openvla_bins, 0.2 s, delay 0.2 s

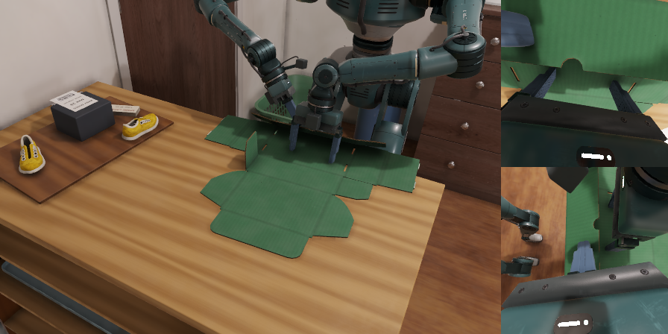R 133 -125 1182, 49 86 14, -21 28 -94, 0. L 161 -40 1128, -10 88 46, 87 31 -40, 101. Base. Camera 653, 1 -80 -59

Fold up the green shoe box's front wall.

113 103 149 132 130 114 0 128 128 128 128 128 128 234 128 128 128
